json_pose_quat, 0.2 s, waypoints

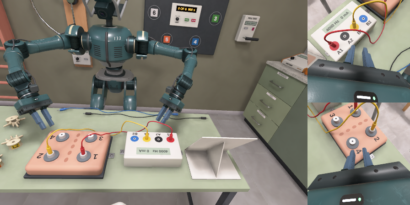R 640 -155 107, 44 53 -73, 88 -42 22, 23. L 573 317 99, 44 -49 -75, -83 -54 -14, 23. Base. Camera 1154 215 564, -84 9 -53, 5 100 9
{"right": {"position": [0.640, -0.155, 0.107], "rotation": [0.099, -0.765, -0.528, -0.355], "gripper": 0.023}, "left": {"position": [0.573, 0.317, 0.099], "rotation": [0.110, 0.810, -0.466, 0.338], "gripper": 0.023}, "base": [0.000, 0.000, 0.000]}

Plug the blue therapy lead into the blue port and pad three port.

{"right": {"position": [0.605, -0.166, 0.107], "rotation": [0.067, -0.751, -0.583, -0.302]}, "left": {"position": [0.547, 0.334, 0.100], "rotation": [0.080, 0.812, -0.505, 0.283], "gripper": 0.024}}
